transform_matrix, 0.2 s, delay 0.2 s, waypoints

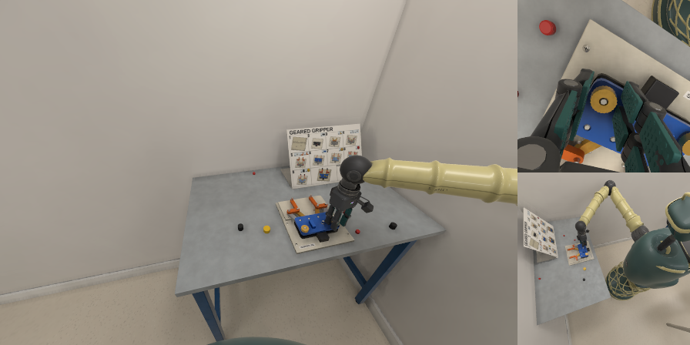R 582 -272 59, 0 1 -100, -47 88 0, 34. Base. Camera 138 3 577, 82 3 -57, 4 -100 0
matrix: -0.884 -0.467 0.000 0.582 -0.467 0.884 0.005 -0.272 -0.003 0.004 -1.000 0.059; gripper: 0.034
base: 0.000 0.000 0.000

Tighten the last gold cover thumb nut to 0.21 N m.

matrix: -0.876 -0.482 0.000 0.582 -0.482 0.876 0.005 -0.272 -0.003 0.005 -1.000 0.059; gripper: 0.000
